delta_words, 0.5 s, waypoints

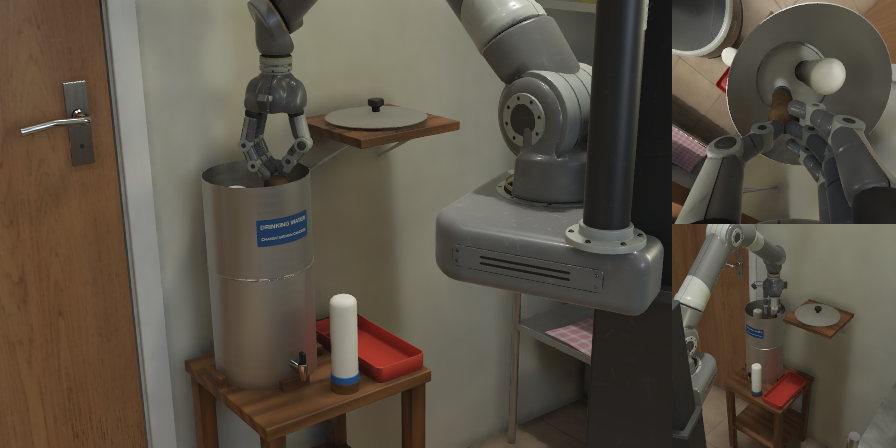R -123 454 1695, -4 100 1, -97 -4 24, 2, tips 0 -13 175, 30 14 178, 0 13 178, -30 13 178. Base. Camera 1356, -1 32 95, 100 3 0

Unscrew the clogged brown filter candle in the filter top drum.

R down 14 away 1 ccw 58 open 11t500490505i500500500m500501500r500501500 B500500500
